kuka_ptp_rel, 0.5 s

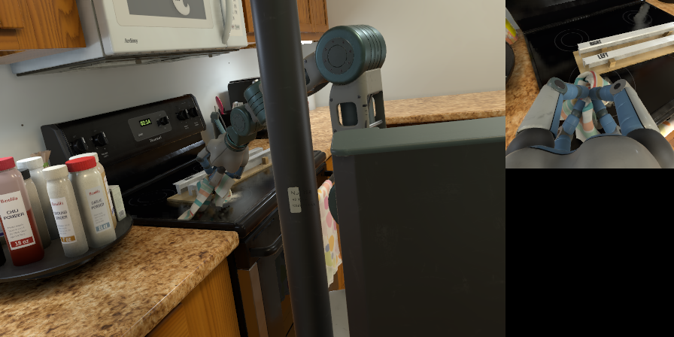R joints -26 -35 -6 125 10 8 141, 491 466 1027, 53 60 -60, 25 -79 -56, 10, tips 0 -14 153, 10 0 152, 0 15 154, -17 0 155. Torso joints 516. Base. Camera -545 89 1297, 94 24 -24, 21 -97 -14

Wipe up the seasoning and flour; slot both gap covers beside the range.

PTP_REL {A1 0.70, A2 1.06, A3 8.50, A4 5.22, A5 -1.03, A6 -13.64, A7 1.80}
GRIP(0.0)
